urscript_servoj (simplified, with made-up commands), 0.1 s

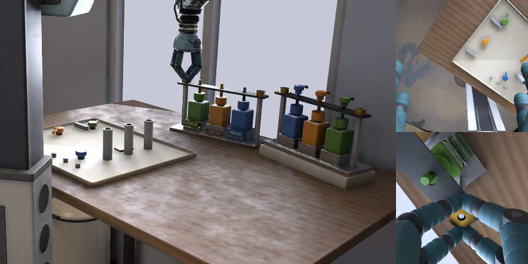R joints 76 31 -94 46 -91 74 80, 604 -299 165, 0 0 -100, -44 90 0, 0, tips 19 -4 129, 19 4 129, -19 3 130, -19 -3 129. L joints 114 38 -95 95 -71 98 -32, 472 144 452, 0 0 -100, 0 -100 0, 112, tips 19 66 131, 19 -66 131, -19 -66 131, -19 66 131. Torso joints 842. Base. Camera -1075 -464 478, 96 7 -28, 9 -99 6
right: servoj([1.3333, 0.5364, -1.6436, 0.8099, -1.5902, 1.2868, 1.3959])
right: rq_move(255)
right: set_thumb([0.019, -0.004, 0.129])
right: set_index([0.019, 0.004, 0.129])
right: set_middle([-0.019, 0.003, 0.130])
right: set_ring([-0.019, -0.003, 0.129])
left: servoj([1.9841, 0.6689, -1.6624, 1.6646, -1.2333, 1.7043, -0.5667])
left: rq_move(0)
left: set_thumb([0.019, 0.066, 0.131])
left: set_index([0.019, -0.066, 0.131])
left: set_middle([-0.019, -0.066, 0.131])
left: set_ring([-0.019, 0.066, 0.131])
set_torso([0.842])
set_base([0.000, 0.000, 0.0000])

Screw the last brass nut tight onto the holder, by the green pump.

right: servoj([1.3302, 0.5376, -1.6360, 0.8103, -1.5942, 1.2913, 2.1100])
right: set_thumb([0.019, 0.007, 0.123])
right: set_index([0.019, -0.013, 0.120])
right: set_middle([-0.019, -0.016, 0.118])
right: set_ring([-0.019, 0.014, 0.119])
left: servoj([1.9841, 0.6698, -1.6623, 1.6654, -1.2333, 1.7042, -0.5668])
set_base([0.000, 0.000, 0.0004])
